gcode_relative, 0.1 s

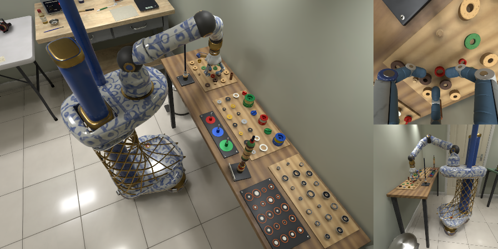R 545 -29 822, -1 0 -100, 99 13 -1, 41, tips 0 -29 133, 25 14 133, -25 15 133. Base. Camera -251 -774 1760, 37 46 -81, 77 -63 -1

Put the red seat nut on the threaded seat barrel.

G91 G1 X0.0 Y0.0 Z-8.5 A0.0 B0.0 C0.0 S41.7
